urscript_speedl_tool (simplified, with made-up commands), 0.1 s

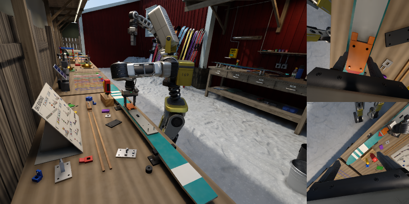R -167 -3 1329, 0 100 0, -4 0 -100, 110. L -151 426 1025, 0 100 1, -88 1 -47, 57. Base. Camera 515, 2 36 93, 100 -6 0

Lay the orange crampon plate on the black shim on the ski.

right: speedl(in_tool([0.000, 0.000, 0.000, 0.00, 0.00, 0.00]), a=5)
right: rq_move(0)
left: speedl(in_tool([0.000, 0.000, 0.000, 0.00, 0.00, 0.00]), a=5)
left: rq_move(101)
set_base([0.000, 0.000, 0.00])
